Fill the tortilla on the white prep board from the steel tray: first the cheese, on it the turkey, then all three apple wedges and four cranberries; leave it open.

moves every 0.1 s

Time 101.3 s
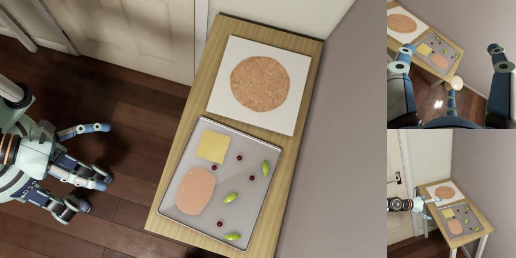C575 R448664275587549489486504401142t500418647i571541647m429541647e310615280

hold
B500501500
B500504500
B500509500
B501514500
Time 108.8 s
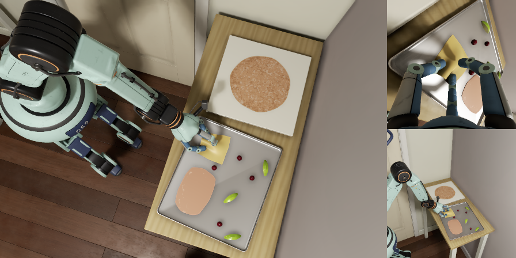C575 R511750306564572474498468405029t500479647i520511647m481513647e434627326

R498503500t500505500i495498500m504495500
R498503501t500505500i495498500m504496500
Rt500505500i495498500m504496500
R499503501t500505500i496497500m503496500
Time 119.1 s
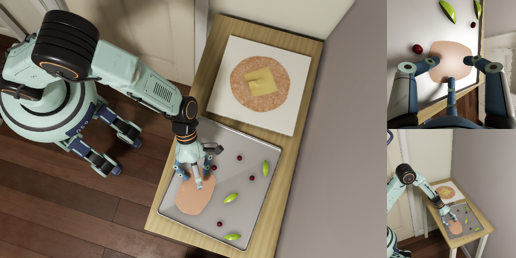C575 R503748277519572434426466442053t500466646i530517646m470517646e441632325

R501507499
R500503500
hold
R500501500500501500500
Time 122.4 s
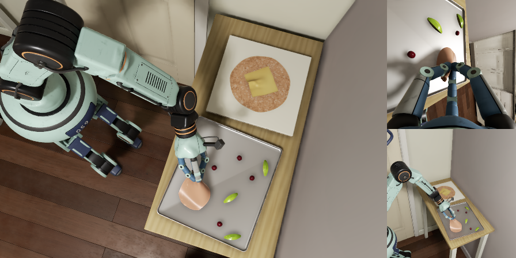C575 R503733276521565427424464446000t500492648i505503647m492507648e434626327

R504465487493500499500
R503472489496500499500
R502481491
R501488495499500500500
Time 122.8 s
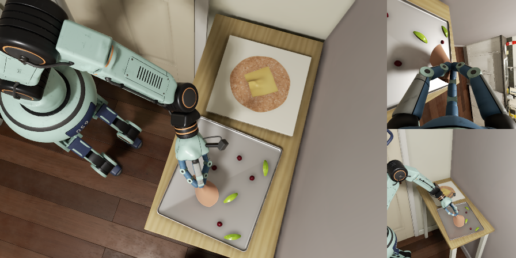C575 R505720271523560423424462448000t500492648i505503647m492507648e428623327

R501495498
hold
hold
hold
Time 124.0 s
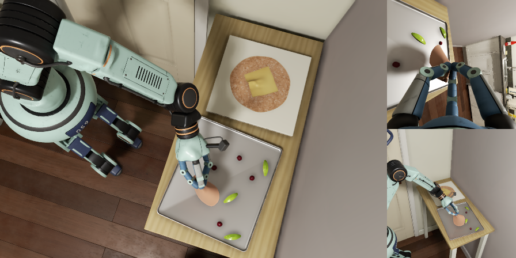C575 R505719270522559423424461448000t500492648i505503647m492507648e428622327

hold
hold
hold
hold
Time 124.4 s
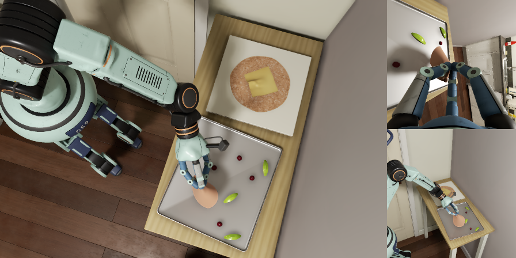C575 R505719270522559423424461448000t500492648i505503647m492507648e428622327

hold
hold
hold
hold
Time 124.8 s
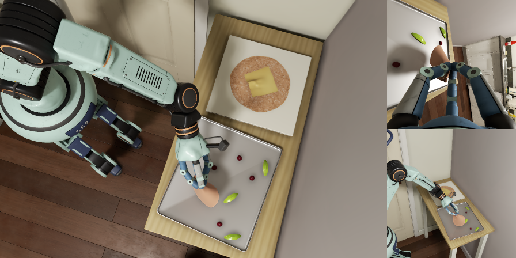C575 R505719270522559423424461448000t500492648i505503647m492507648e428622327

hold
hold
hold
hold
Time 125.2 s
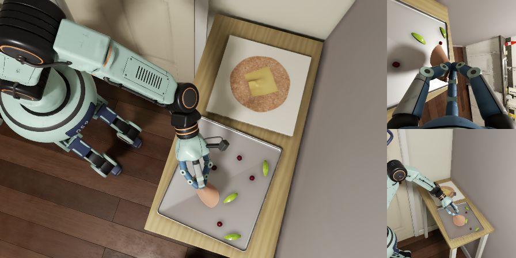C575 R505719270522559423424461448000t500492648i505503647m492507648e428622327

hold
hold
hold
hold
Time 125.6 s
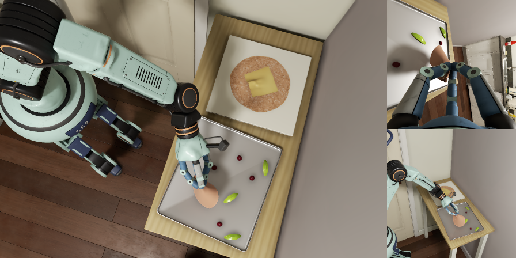C575 R505719270522559423424461448000t500492648i505503647m492507648e428622327

hold
hold
hold
hold
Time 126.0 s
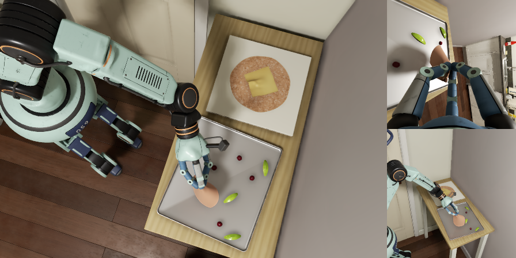C575 R505719270522559423424461448000t500492648i505503647m492507648e428622327

hold
hold
R503499504498500499500
R507498509497499499500
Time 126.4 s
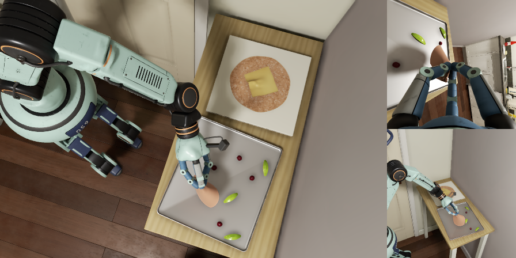C575 R505718271523559422424461448000t500492648i505503647m492507648e428623328

R512497515496497499500
R517496520495495499500
R522495527495491498500
R527494533496486498500
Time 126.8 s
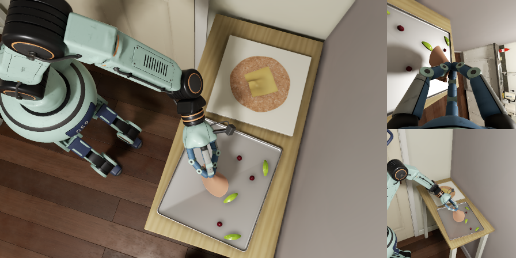C575 R512717280530553421427459445000t500492648i505503647m492507648e431624331

R528494535496483498500
R527495534497482499500
R527497533498481499500
R526497532499481498500
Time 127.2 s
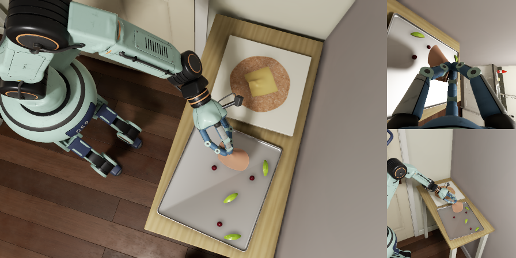C575 R525714295551548429443458430000t500492648i505503647m492507648e431623335

R524498530499481499500
R523499529499480499500
R523499528500480499500
R523499527500481500500
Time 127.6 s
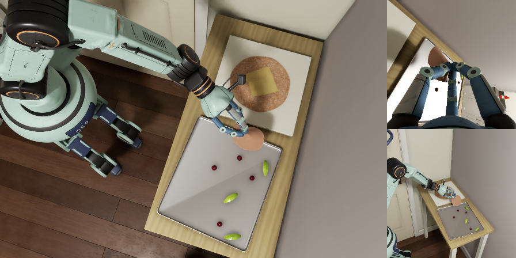C575 R535713309570547446464457417000t500492648i505503647m492506648e431623336

R524499527500481500500
R524500528501480500500
R524500528501480500500
R525500528501481500500
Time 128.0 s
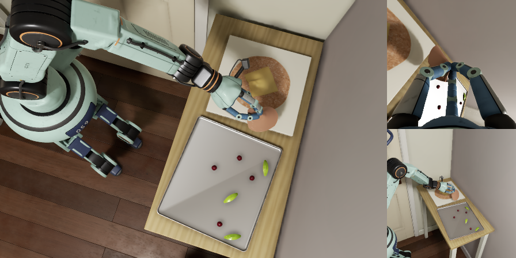C575 R546713322582547468489457410000t500492648i505503647m492506648e432624336

R526500530501481501500
R527500532501481501500
R529500534501481502500
R532501537501481502500
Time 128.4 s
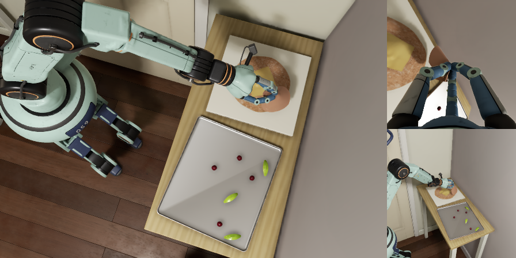C575 R558713337587549492515458411000t500492648i505503647m492506648e437627336

R529503537501484502500
R524506535500488503500
R515512531500493502500
R504518526500497502500
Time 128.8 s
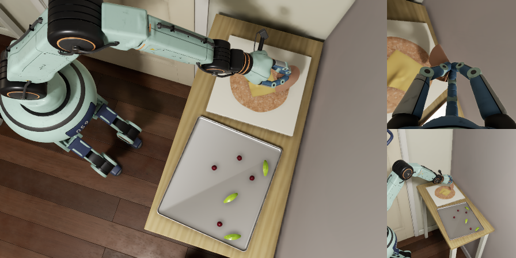C575 R567717352585552507533459415000t500492648i505503647m492506648e444633339

R492523519500499502500
R483525514500500502500
R478525510500500503500
R475525508500500504500
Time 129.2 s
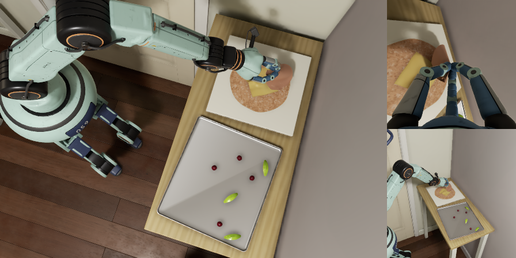C575 R561727359583556507535460415000t500492648i505503647m492506648e446635342

R475524508500500504500
R477525507500500504500
R480526505500500505500
R484526502500500505500
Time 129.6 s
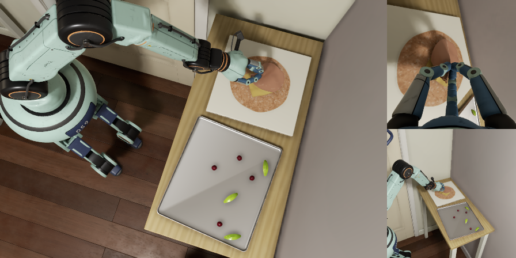C575 R551738362579560507537462415000t500492648i505503647m492506648e447635343

R488524500500500505500
R493520499500500504500
R497514499499500503500
R499508499499500503500
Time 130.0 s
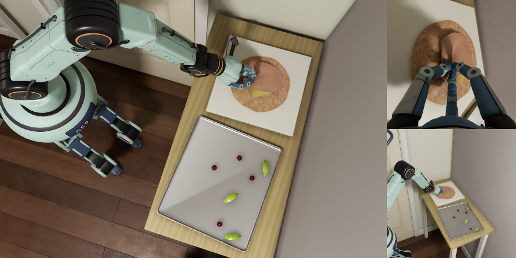C575 R547747362576565507539463416000t500492648i505503647m492506648e449638343

hold
R499503499i490494494
hold
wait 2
R501501499
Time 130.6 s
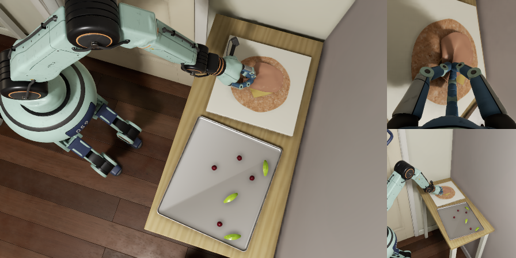C575 R547747362575566507540464416000t500493648i505503647m493507648e449638343

R502499499t500505497i495497496m507494495
R504498500t500491499i509505499m494501498
R504496500t500478499i521512499m482508498
R504496500t500481499i523513501m479510499
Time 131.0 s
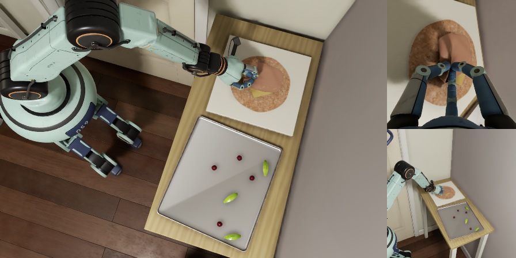C575 R548746362575566507540464416012t500485647i511506646m488507646e449638343

R503495500t500478499i518510501
R501492500t500484499m491505500
R500488499t500487500
R499482495t500496500
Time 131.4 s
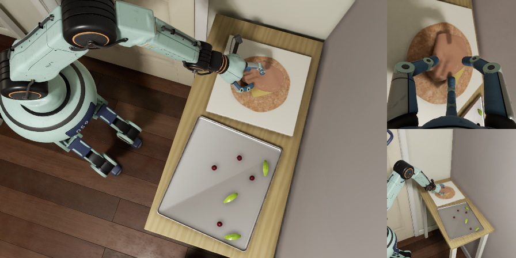C575 R549743362575566507540464416053t500462646i528516647m472516647e447636343

R497479488t500502500i495498499m504498499
R494480474t500508499i491495497m508495497
R491485460501499499500t500503501i501501500m499500500
R490491451501498498500t500503501m497502501
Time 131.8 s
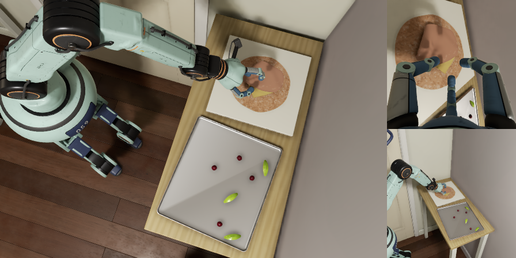C575 R547735351575566507540464416043t500466645i523513645m476513645e441631337

R489495449
R488498449500498499500
R487499448500498498500i501500500
R487501447500498498500
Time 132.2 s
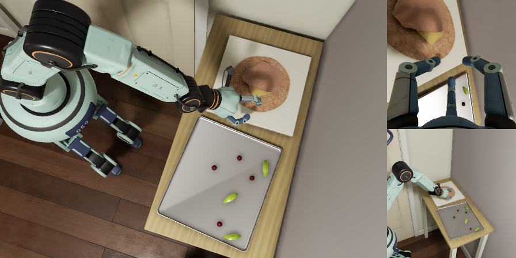C575 R542733328577564510541463417050t500467646i529517647m472516646e437629327

R488501447500498499500
R488501447500497499500
R488502448500497498500
R488503448500498498500
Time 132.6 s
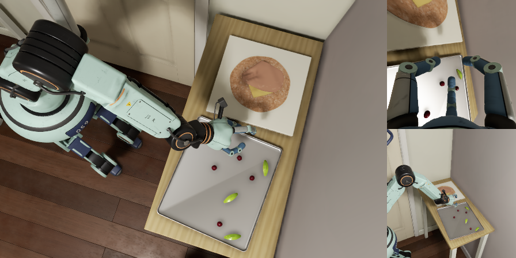C575 R537734305578562513544462418050t500467646i529516647m472516646e435630317

R488505447500498498500
R488507448500498498500
R489510449
R490512452500499499500
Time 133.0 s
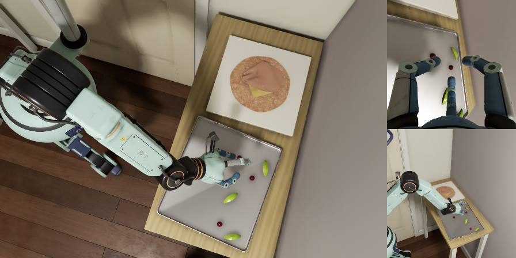C575 R533737282579560515545461419050t500467646i529516647m472516646e435635305

R490513457
R491514464500500499500
R494513473
R496510482
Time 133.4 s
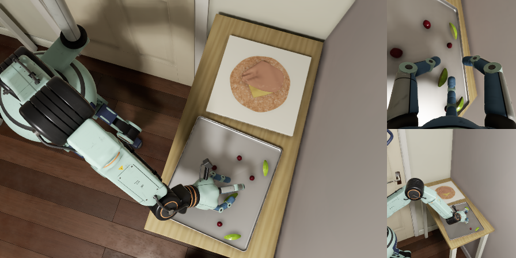C575 R530743266579559516545461420050t500467646i529516647m472516646e436642296

R498506490500500500500
R499503496
hold
hold
hold
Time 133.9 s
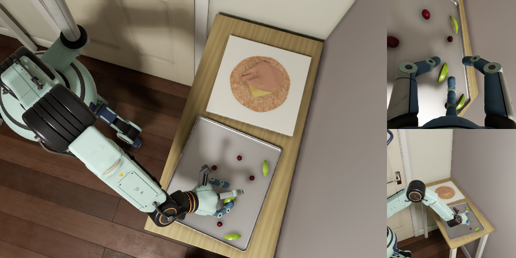C575 R529744264579559516545461420050t500467646i529516647m472516646e436644294

hold
hold
R501500500
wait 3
R502500495t500505500i496498500m504498500
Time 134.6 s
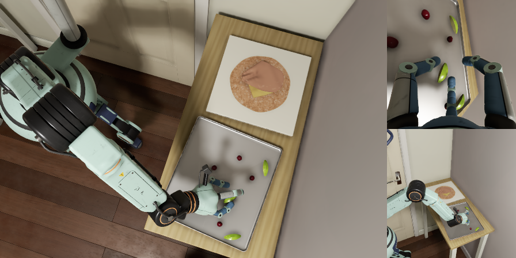C575 R529744264579559516545461420050t500467646i529516647m472516646e436644294

R503501491
R502504493t500505500i496498500m504497500
R500507497t500505500i496498500m504497500
R499508499t500505500i496498500m504497500
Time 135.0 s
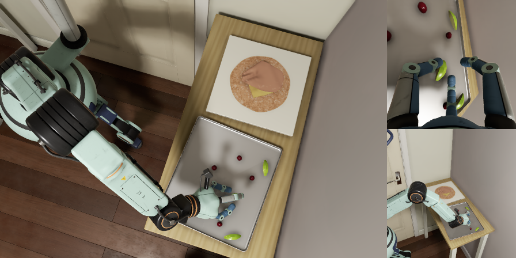C575 R530746261579559516545461420039t500473646i524514647m476514646e437646292

R499509500t500505500i496498500m504498500
R499509500t500505500i496497500m504498500
R499507500t500505500i496497500m504498500
R499504500t500505500i496497500m504498500
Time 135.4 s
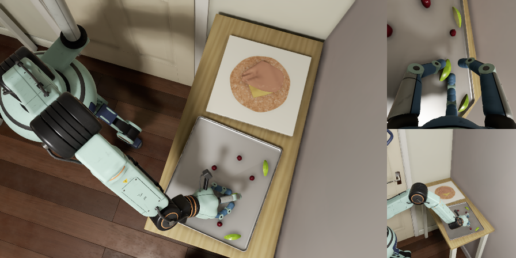C575 R530749261579559516545461420028t500479646i520511647m481511647e438648291

R499502500t500505500i495498500m504498500
R499501500t500505500i495498500m504497500
R499501500t500505500i495498500m504497500
Rt500499500i495497500m499499500
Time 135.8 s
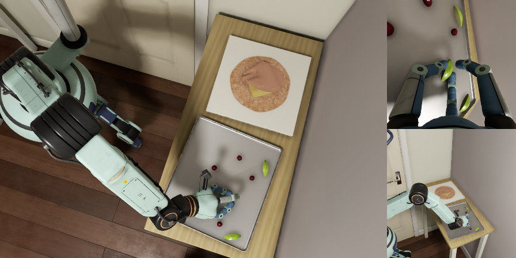C575 R529750261579559516545461420019t500484647i515509647m484510647e438648291

R500500500i495497500
R500497500i495497500
R500493500t500506498i497498498m505496498
R500487500m507496497
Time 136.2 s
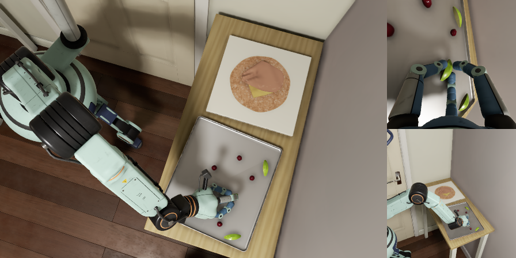C575 R529749261579559516545461420016t500483647i509506647m483510647e438647291

R500483500
R500482500m505495498
R500482500
R500489500
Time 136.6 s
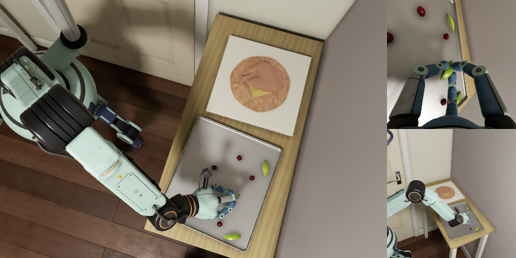C575 R529741261579559516545461420013t500485646i509505645m486510647e435643294

Rm503495498
hold
hold
R502499505500500499500
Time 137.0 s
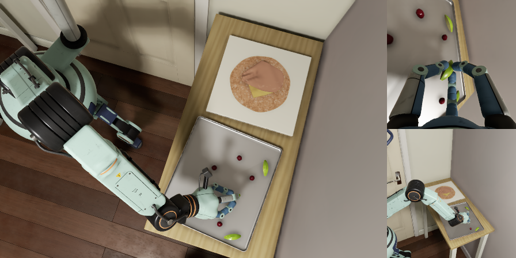C575 R529740261579559516545461420013t500485647i509505645m486510647e435643294

R504497511501500498500
R508495521501500497500
R513493531500501497500
R516493541500501497500
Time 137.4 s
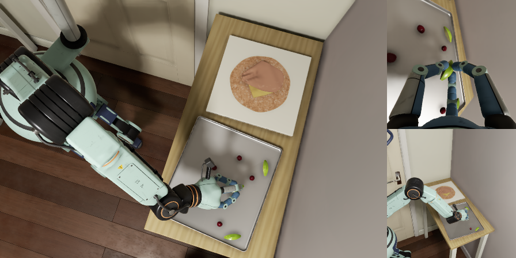C575 R533738270581556516543460419013t500485647i509505645m485510647e436640298

R518493547501501497500
R519494549500502498500
R520495550500502499500
R520496550500502499500
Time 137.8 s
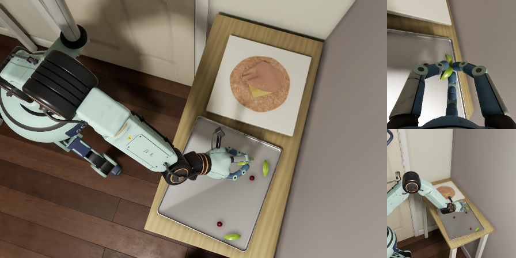C575 R540735291584553514540459418013t500485647i509505645m485510647e439636309

R520497549
R519498550500502500500
R520498550
R520499550500502501500m503494498
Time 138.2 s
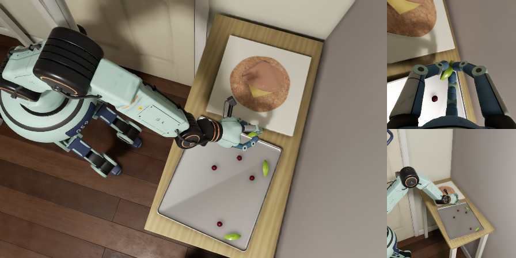C575 R548734313584553512537459417013t500485647i509505645m485510647e442635319

R520500550500502502500
R520500549500502502500
R520500549500502502500
R520500550500502502500
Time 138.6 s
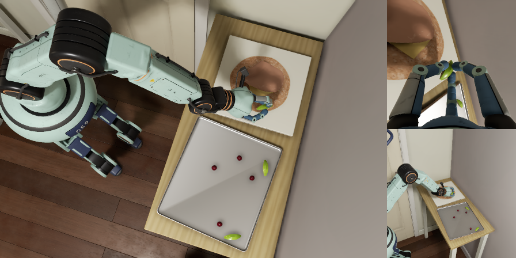C575 R557734335583555509536460416013t500485647i509505645m485509647e446636330

R520502549500502503500
R519505546500501503500
R517508543500500503500
R514514536500500503500
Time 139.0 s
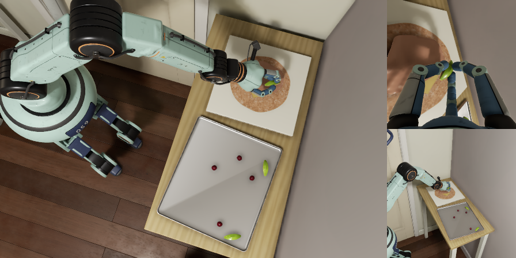C575 R564736356580559508537462415013t500485647i509505645m485509647e452640340

R511517527500501502500
R507519518500500502500
R504518510500500502500
R502514503500500502500
